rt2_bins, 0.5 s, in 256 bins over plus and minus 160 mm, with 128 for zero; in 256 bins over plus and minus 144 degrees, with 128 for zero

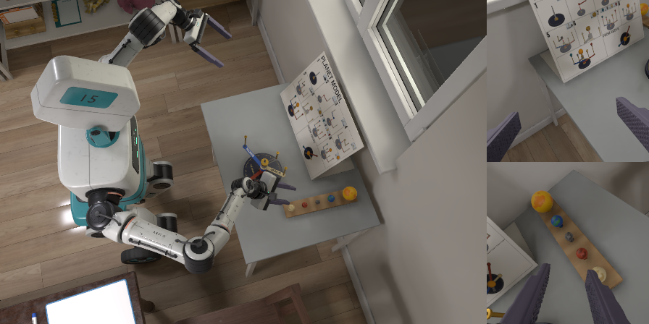R 657 -169 119, 70 1 -71, -47 -74 -47, 48. L 482 401 266, 69 -27 -68, -33 -94 4, 128. Base. Camera 387 -583 1646, 7 35 -93, 99 -14 3

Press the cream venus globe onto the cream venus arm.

0 138 108 98 105 123 152 159 128 128 128 128 128 128 0 128 128 128
